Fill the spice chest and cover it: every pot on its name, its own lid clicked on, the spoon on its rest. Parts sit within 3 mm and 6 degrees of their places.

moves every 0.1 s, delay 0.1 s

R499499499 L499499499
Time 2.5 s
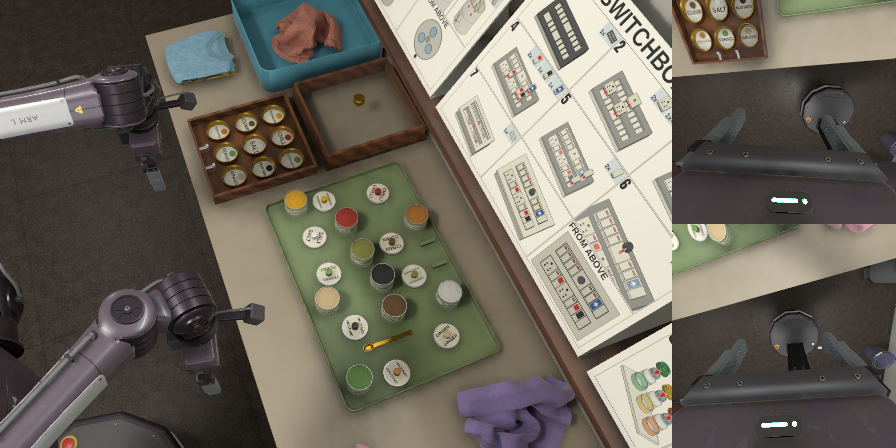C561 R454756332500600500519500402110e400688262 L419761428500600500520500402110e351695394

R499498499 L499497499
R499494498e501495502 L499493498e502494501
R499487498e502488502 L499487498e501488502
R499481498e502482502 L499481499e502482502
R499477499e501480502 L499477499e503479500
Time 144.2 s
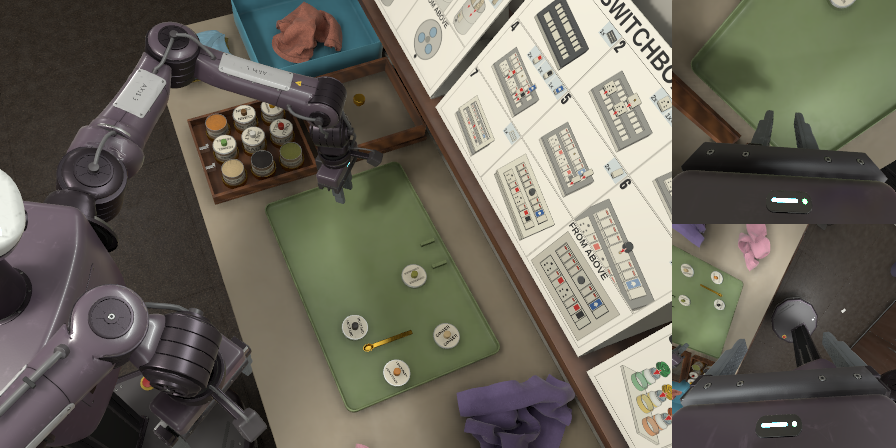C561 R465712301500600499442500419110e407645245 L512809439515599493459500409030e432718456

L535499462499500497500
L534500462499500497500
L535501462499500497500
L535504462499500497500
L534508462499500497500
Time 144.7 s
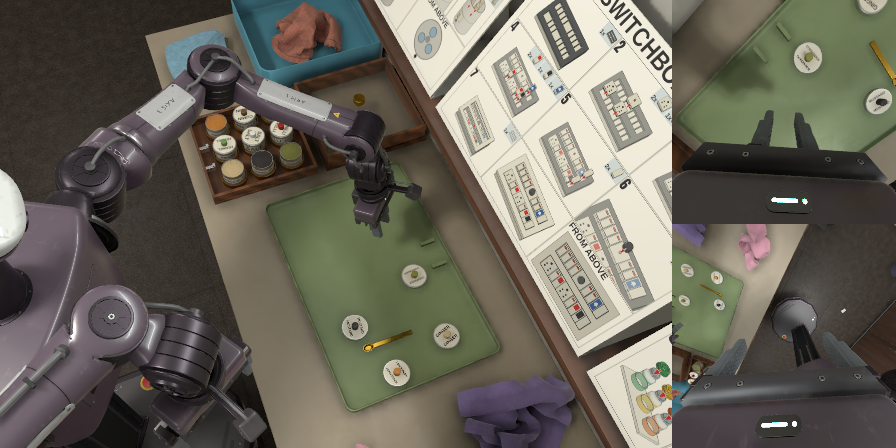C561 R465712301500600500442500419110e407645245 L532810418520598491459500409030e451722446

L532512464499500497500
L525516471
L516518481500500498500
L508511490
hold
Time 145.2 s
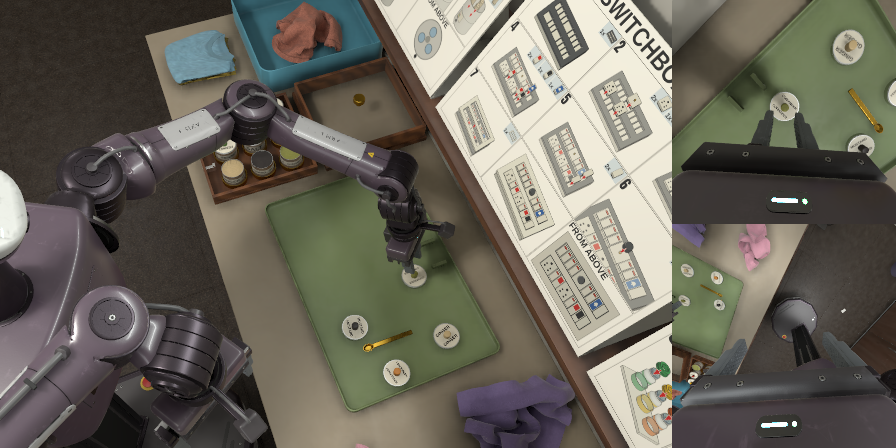C561 R466712300500600500442500419110e407645245 L548818401523597489459500409030e465729433

hold
hold
L498511499
L499522499e506507491
L499522500
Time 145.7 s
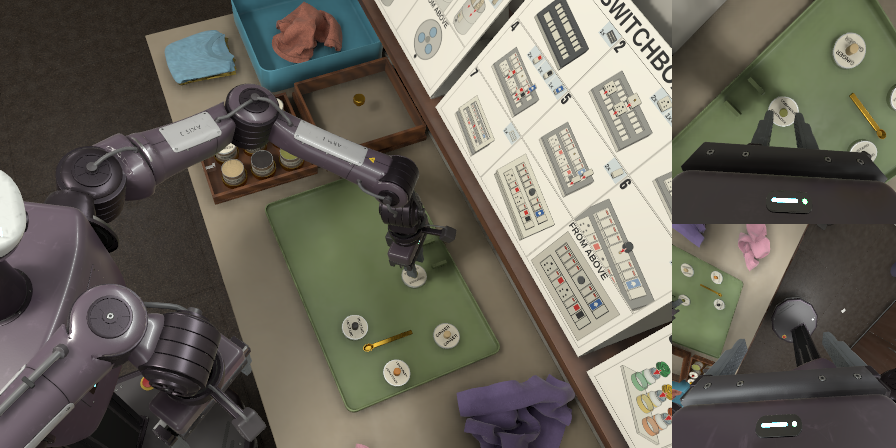C561 R465712301500600499442500419110e407645245 L549820401524596489459500409030e465730431

L500514499
L498507500
hold
L498499499
hold
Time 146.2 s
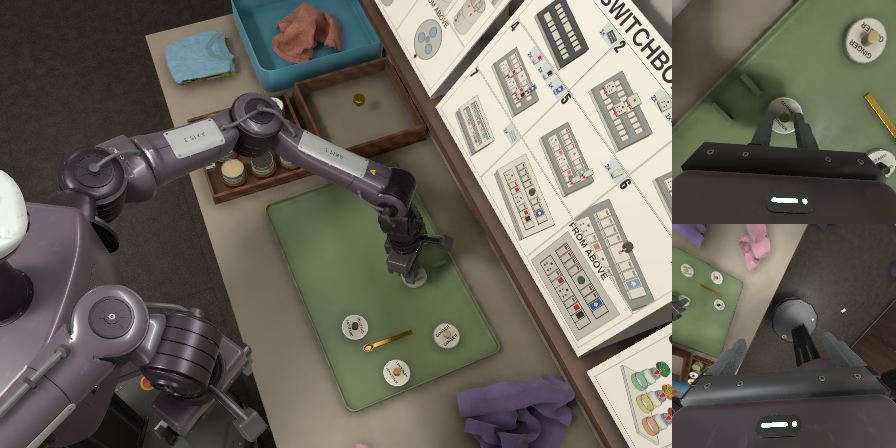C561 R465712301500600500442500419110e407645245 L549828401524597489459500409030e466732429

L499499499
hold
hold
L499498500
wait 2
L499499499
hold
L499499499500500500470
hold
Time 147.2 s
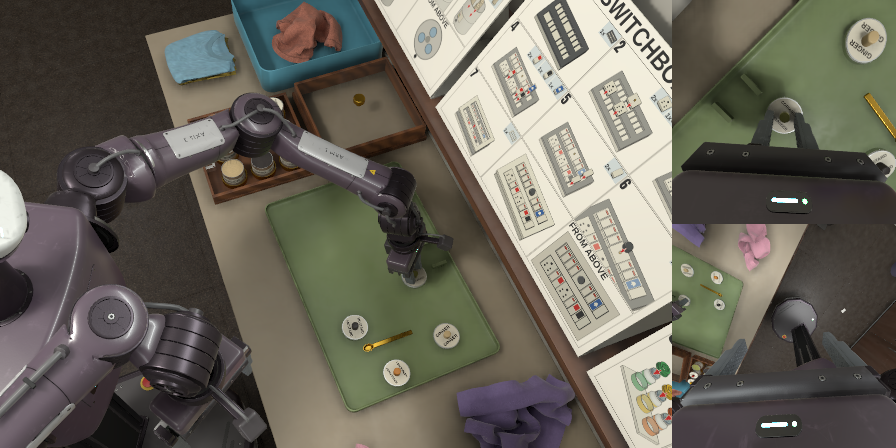C561 R465712301500600500442500419110e407645245 L549828401524597489459500409030e466732429

hold
hold
hold
hold
L496493502
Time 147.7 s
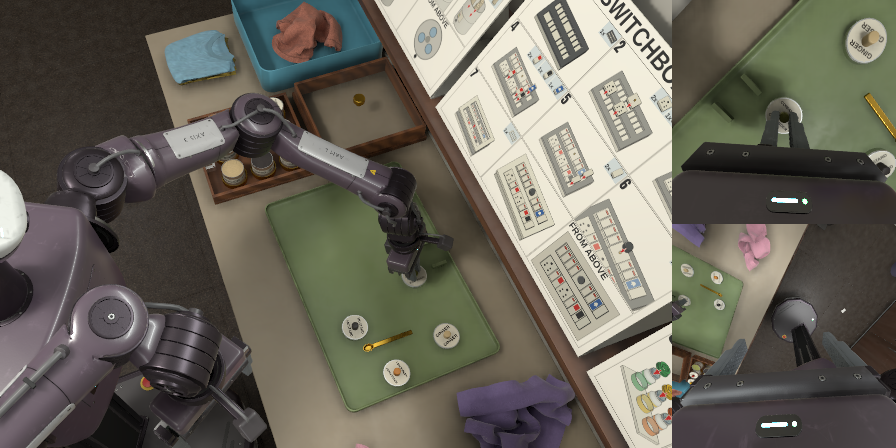C561 R465712301500600500442500419110e407645245 L549828401524597489459500409014e466732429

L490482508499500500500
L481476519498500501500
L471478530498500501500
L466482536497500501500
L464486538497500502500
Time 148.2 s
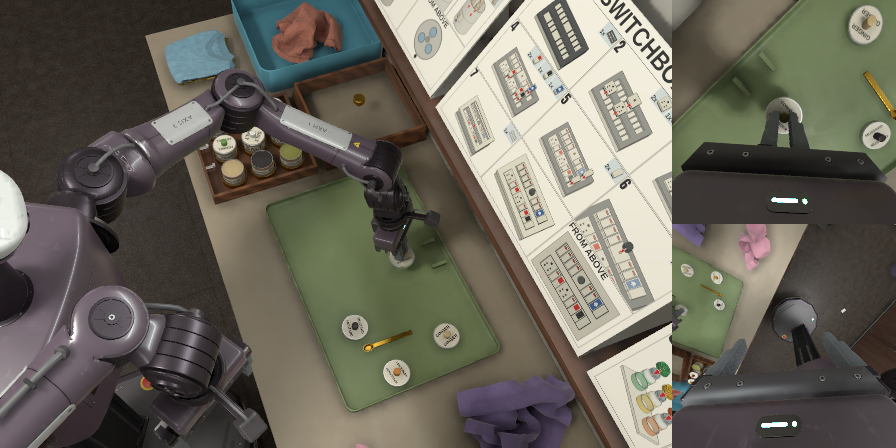C561 R465712300500600500442500419110e407645245 L542820409523596488459498409014e458728439

L464488538497500502500
L465489537497500502500
L465489537497500501500
L464490538497500501500
L463491539497500501500
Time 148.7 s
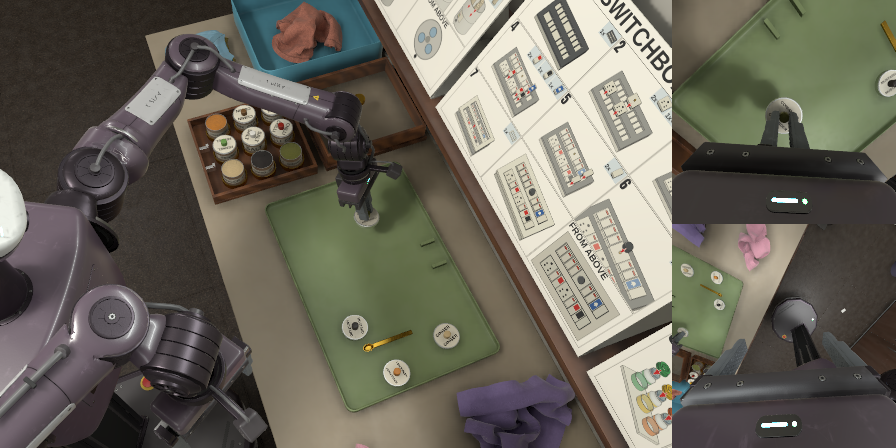C561 R466712300500600500442500419110e407645245 L521813433521596482460491409014e438721453

L464491539498500502500
L464492538498500502500
L464493538497500501500
L463494538497500501500
L463495539497500501500
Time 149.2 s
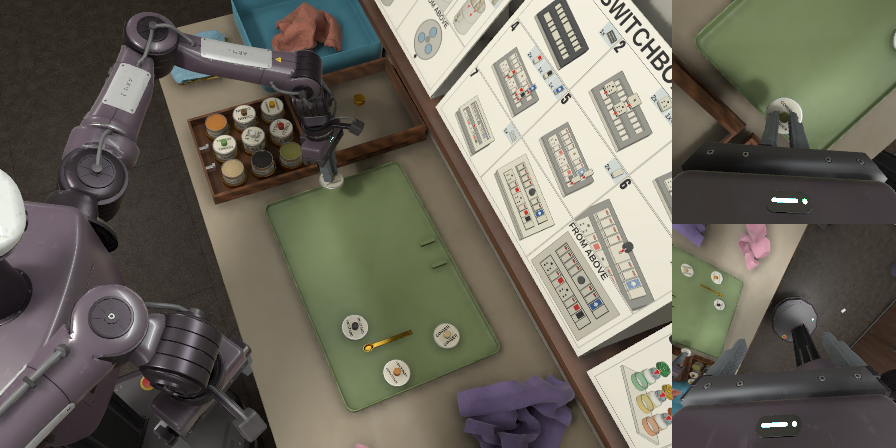C561 R465712301500600500442500419110e407645245 L501809454518595476460485410014e421714459

L463497539497500501500
L463499539497500502500
L467503535e494501501
L474508527499500501500
L484508517
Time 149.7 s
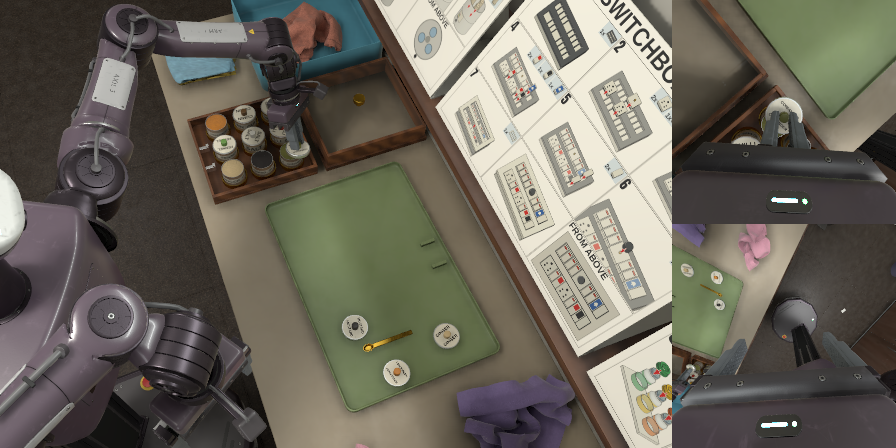C561 R465712301500600500442500419110e407645245 L482809475516595472460480410014e412711459

L492504507
L497500500
hold
hold
hold
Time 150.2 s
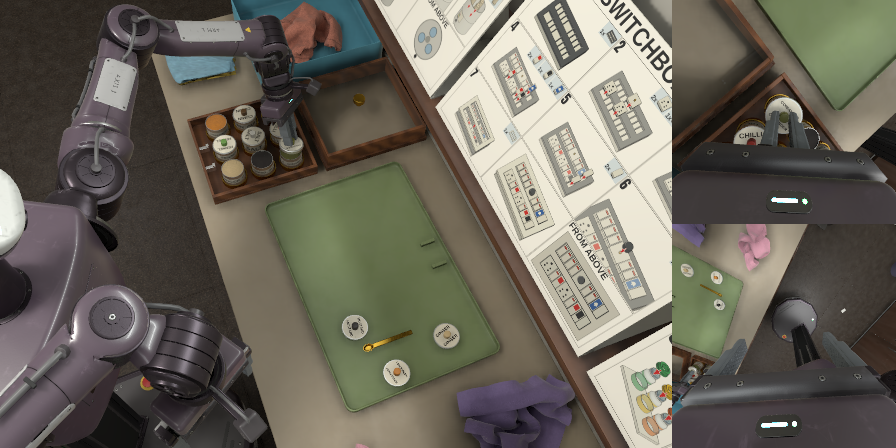C561 R465712300500600500442500419110e407645245 L479811478516595471460479411014e412711459

L499506499
L499513499
L497510496503500498500
L496503493507500497500
L496500494512500494500
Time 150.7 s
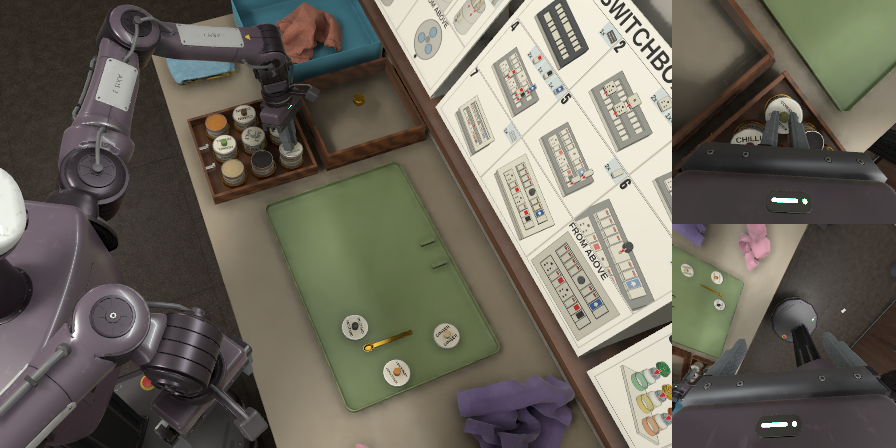C561 R466712301500600499442500419110e407645245 L479816478517595474460483410014e412711459

L497503497514500493500
L498509499509500495500
L500513501
L499513501
hold
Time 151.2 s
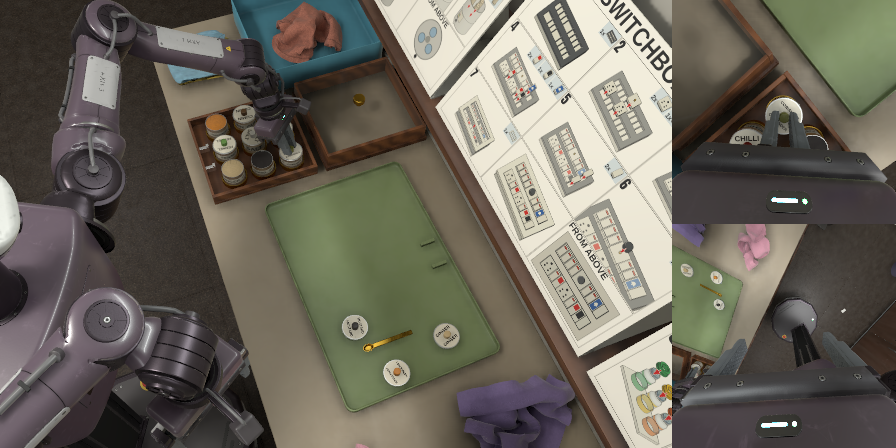C561 R465712300500600500442500419110e408644245 L479817477526596489459501409014e404708459

hold
hold
L498502500501500502500
L498495500
L499494500
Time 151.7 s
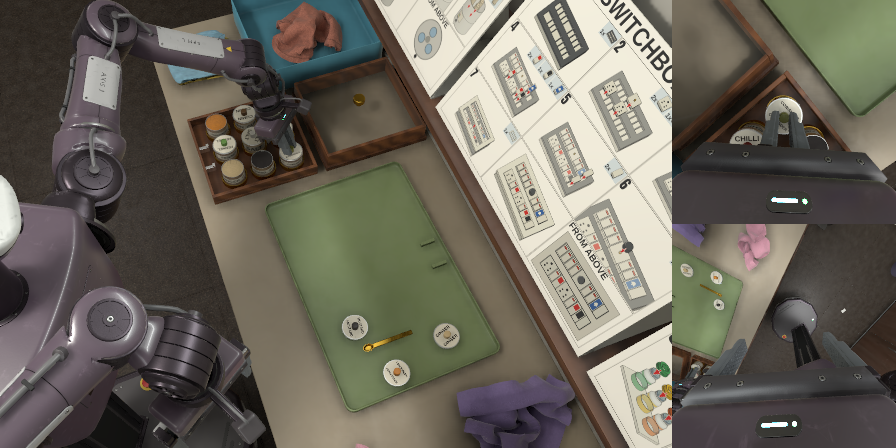C561 R465712300500600500442500419110e408645245 L479817477525596489459501409014e404708459

L499494499
hold
hold
hold
hold
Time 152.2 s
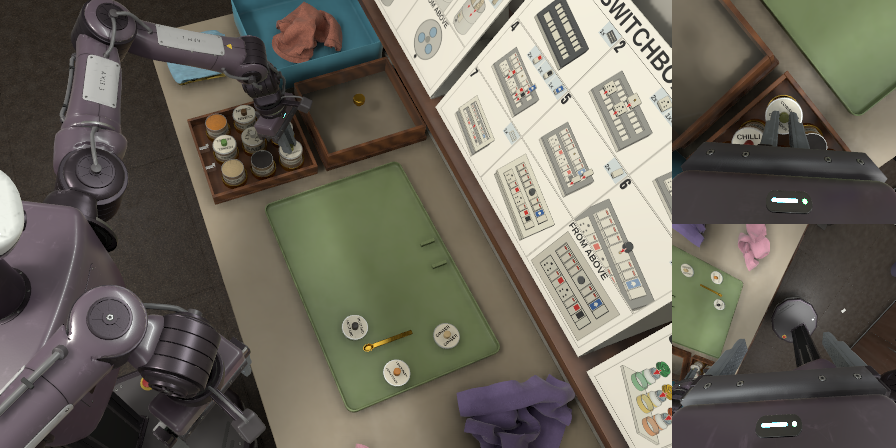C561 R465712300500600500442500419110e407645245 L479816477524596490459501409014e403707459

L499500500
L499500500
hold
hold
hold
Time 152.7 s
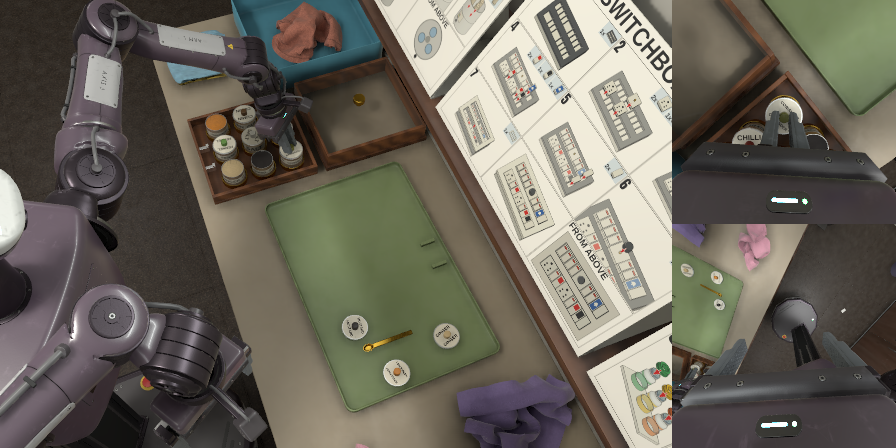C561 R465712301500600500442500419110e407645245 L479816477524596489459500409014e403707459

hold
L499502499500500500517
L498504499
hold
hold
L499500499
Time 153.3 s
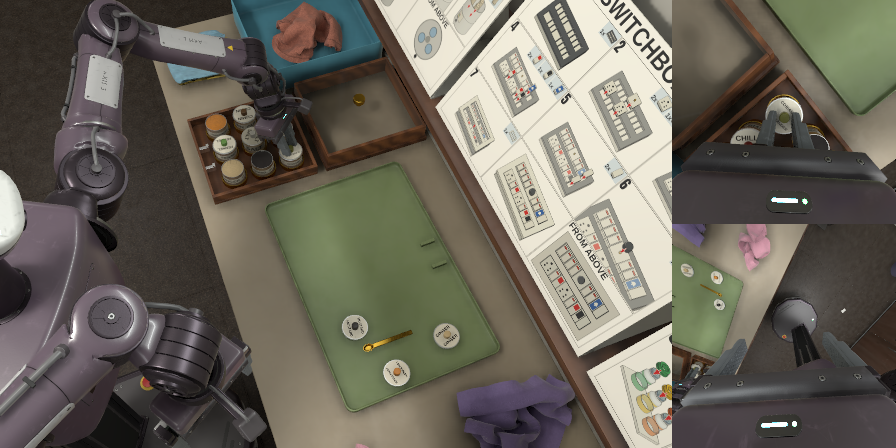C561 R465712301500600500442500419110e407645245 L478817477524596489459500409029e404708459

hold
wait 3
L500485497
L502472492500500501500
L507474476501500502500
L513485458502500503500
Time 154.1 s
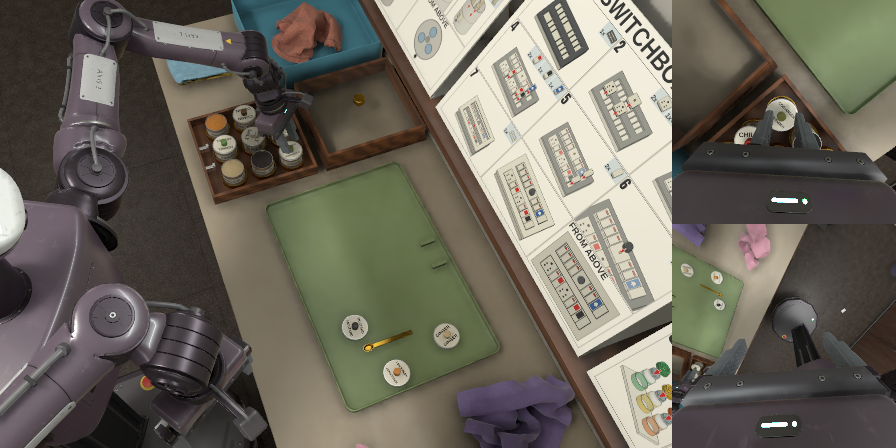C561 R465712301500600499442500419110e408645245 L479810475523597490459500409031e402706459

L517494449502500504500
L518499448501500504500
L518500448501500503500
L517500449501500503500
L516500449501500503500
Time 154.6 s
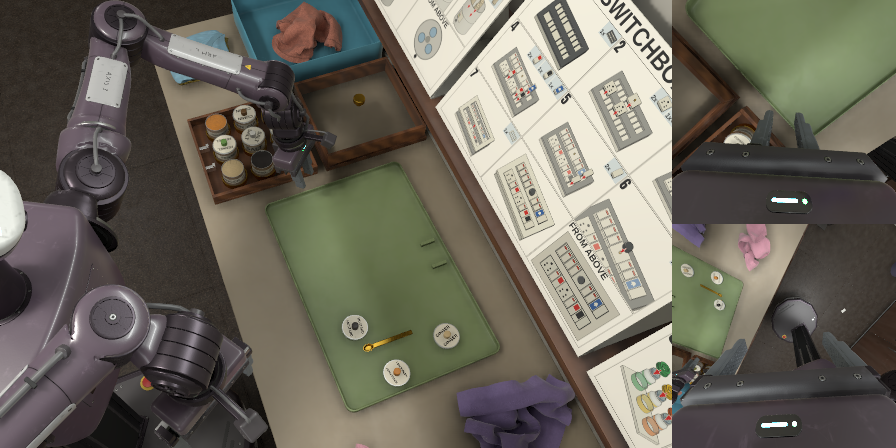C561 R466712300500600500442500419110e408645245 L488808450517598492459500409031e408709459

L516500448502501503500
L517499447502501503500
L517499448501500503500
L517500448501500503500
L517500448501500503500e547514483
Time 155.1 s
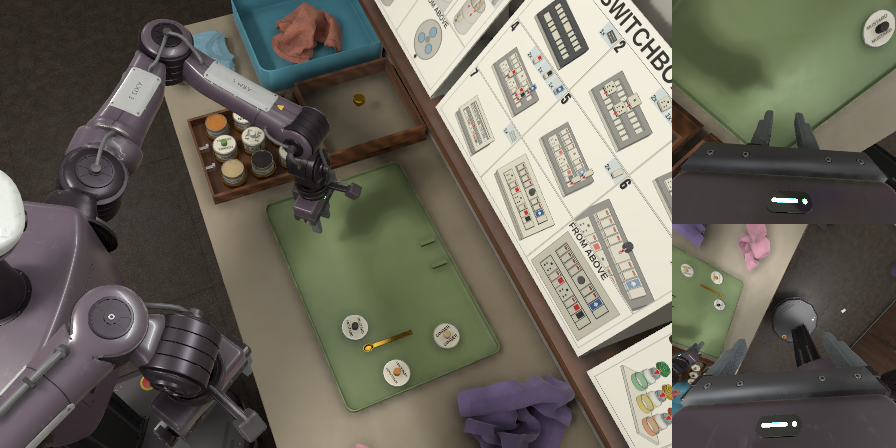C561 R465712300500600500442500419110e407645245 L499809419511599495459500409031e427717457

L517500449502500503500
L518500449502500503500
L516503448501500504500e548510468
L516506448501500503500e547501464
L516509449501500503500e546494459
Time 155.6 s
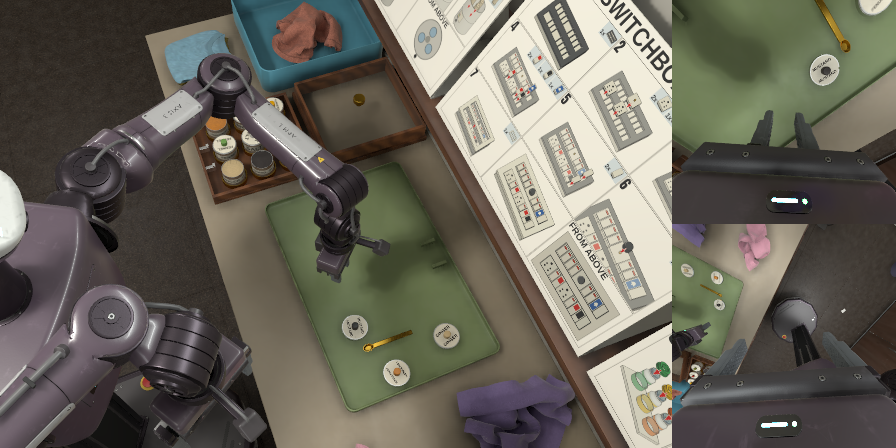C561 R465712301500600499442500419110e407645245 L508810394505600498459500409031e453724444

L515513452501500503500e541495457
L512517462501500502500e530504462
L508519474501500501500e519509471
L503513488
L500504497
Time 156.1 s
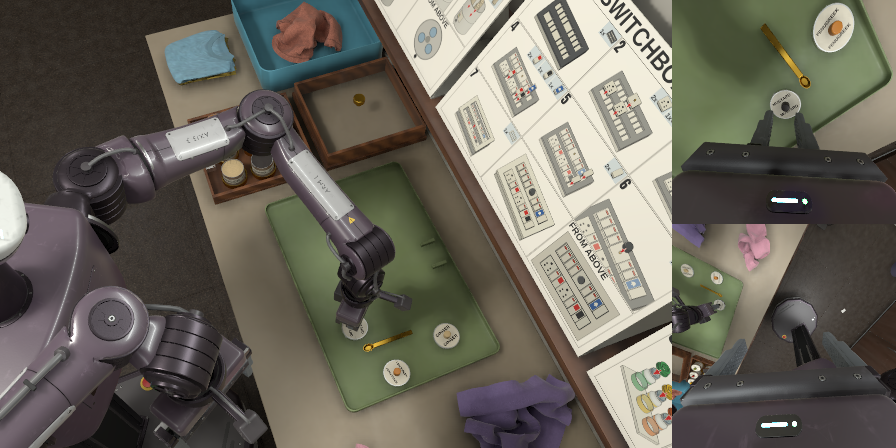C561 R466712300500600500442500419110e407645245 L516818371500600500459500409031e472724424

hold
hold
hold
L499499499
hold
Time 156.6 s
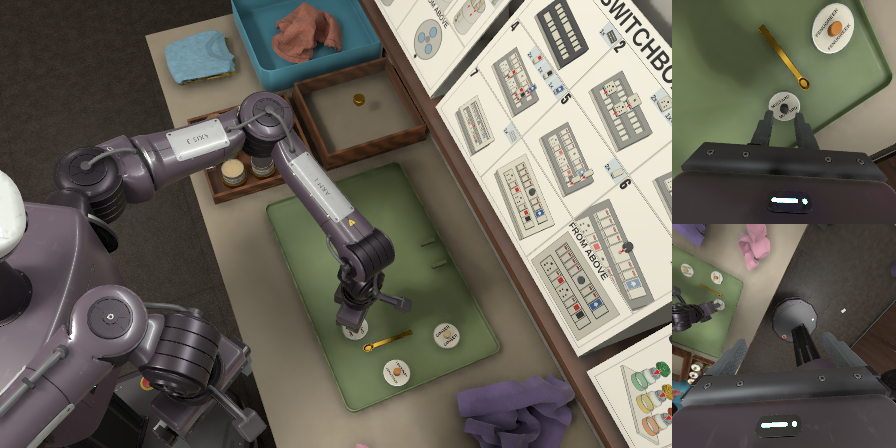C561 R465712301500600500442500419110e407645245 L516819371500600500459500409031e472725424

L498498499
hold
hold
hold
L499512500
L499523500
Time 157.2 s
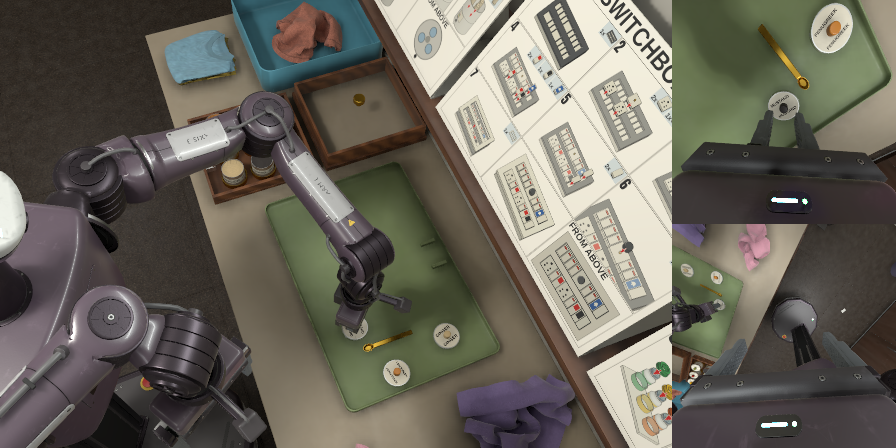C561 R465712300500600500442500419110e407645245 L516819370500600500459500409031e472724424

L498522500
L499514499
L499507499
L499502499
hold
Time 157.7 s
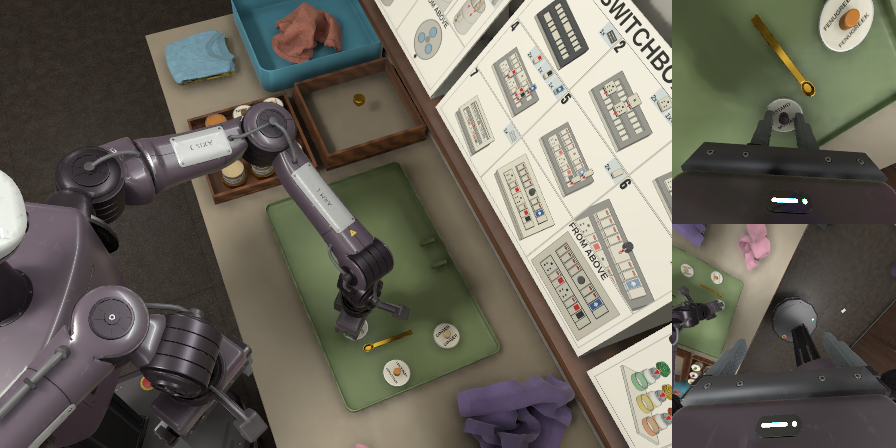C561 R466712300500600500442500419110e407645245 L516828370500600500459500409031e472729422

hold
L499499500500500500470
hold
hold
hold
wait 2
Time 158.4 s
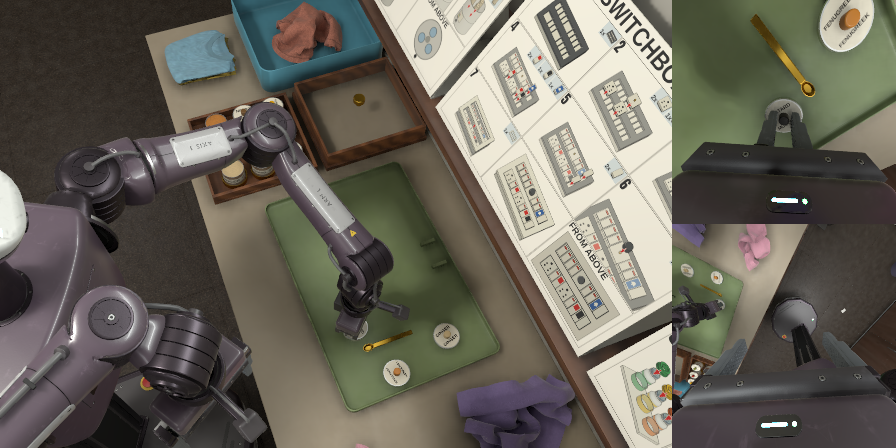C561 R465712300500600500442500419110e407645245 L516829370500600500459500409015e472729422

L498497501
L495489508
L490481517499500500500
L483480529498500500500
L477483540498500501500
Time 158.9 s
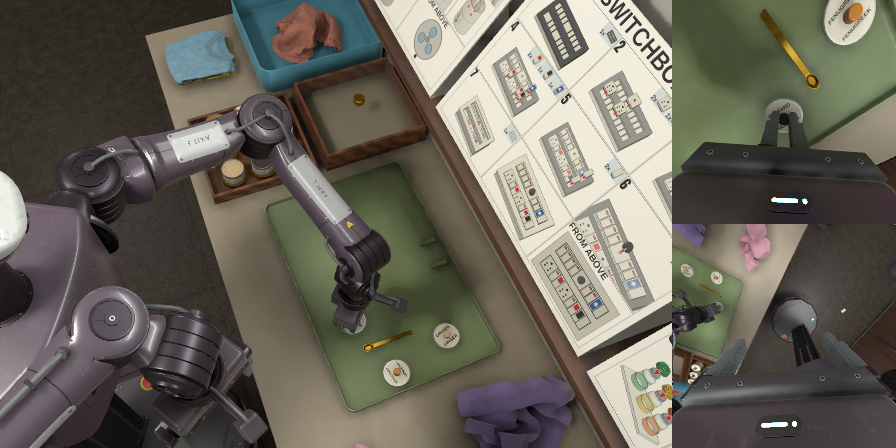C561 R466712300500600500442500419110e407645245 L514824374500600499459499409013e470727427

L475487545497500502500
L475489545497500502500e466489533
L475490545498500502500e464488530
L476490544498500501500e463490526
L475491544498500501500
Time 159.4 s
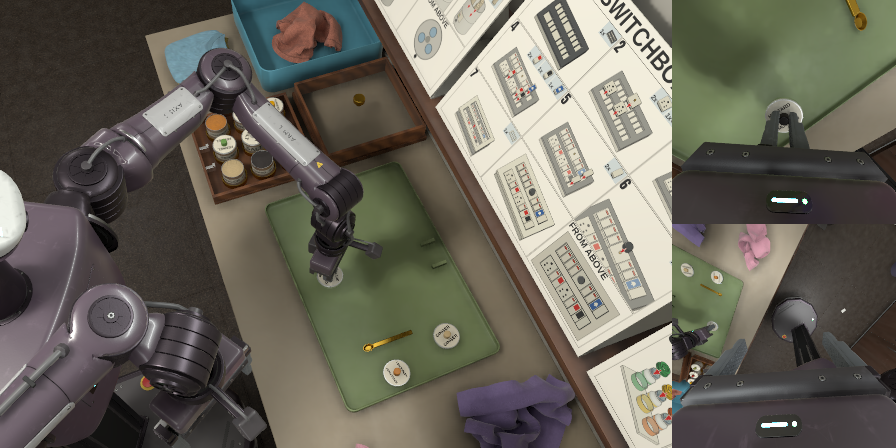C561 R465712301500600500442500419110e407645245 L503818396498600495459494409013e451721446

L475491544498500501500
L475492545497500502500
L475492545
L475492545498500501500
L475493545498500501500
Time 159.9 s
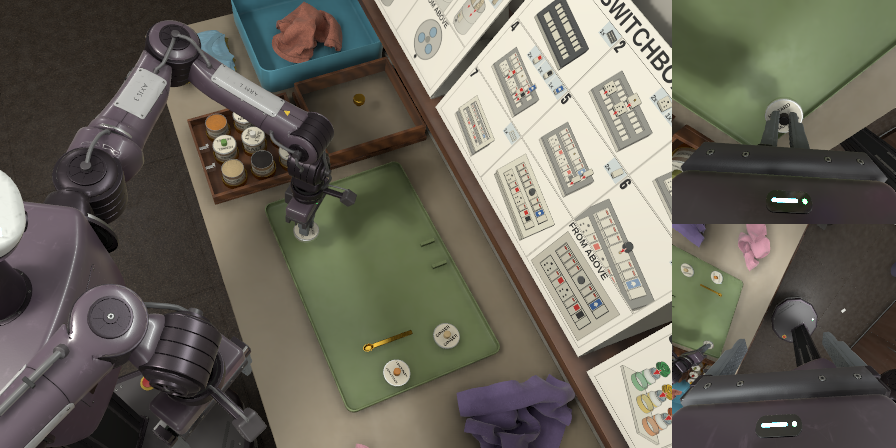C561 R465712301500600500442500419110e407645245 L489813421496599490459489409013e428716457

L475494545498500501500
L475494545498500501500
L475495545497500502500
L475496545
L475498545498500501500e486499501
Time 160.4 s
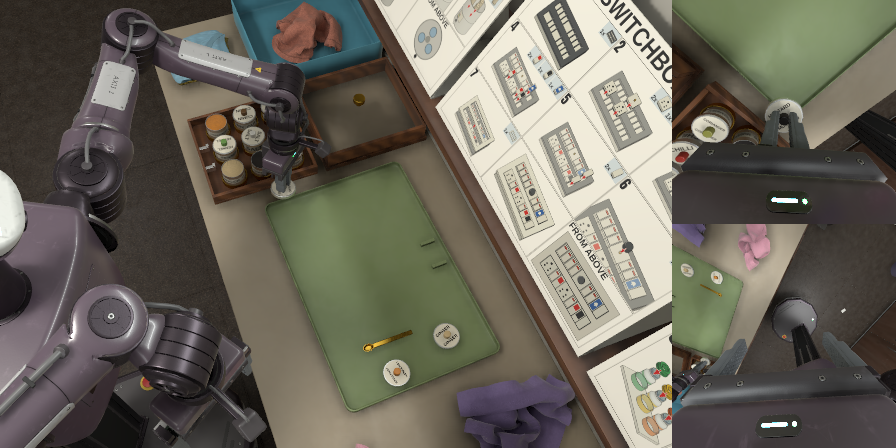C561 R465712301500600500442500419110e407645245 L476810446494599485459484410013e411713459

L475500544498500501500e490501500
L479504537498500501500
L484507528
L491505515
hold
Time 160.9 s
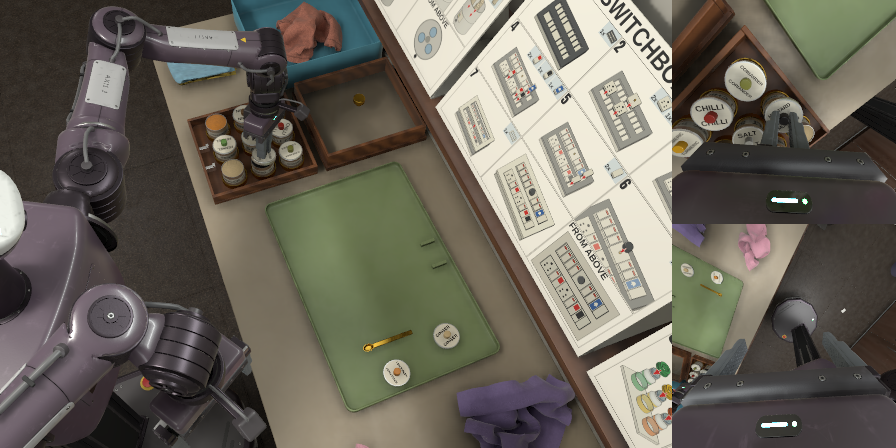C561 R465712301500600500442500419110e407645245 L463812471492598480460479411013e407712459

hold
hold
L499506499
L499513498
L498510496503500499500
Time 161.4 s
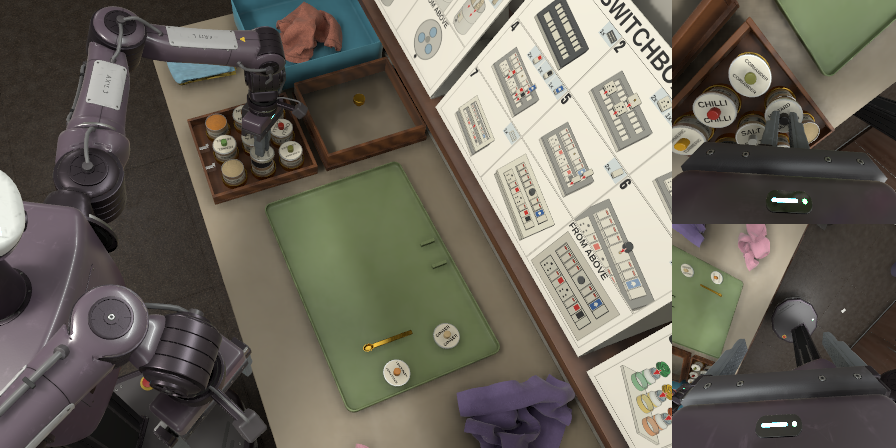C561 R465712300500600500442500419110e407645245 L462812472492598481460479411013e407712459

L496503493507500497500
L496501494512500494500
L498503497514500493500
L499509499509500495500
L499514501
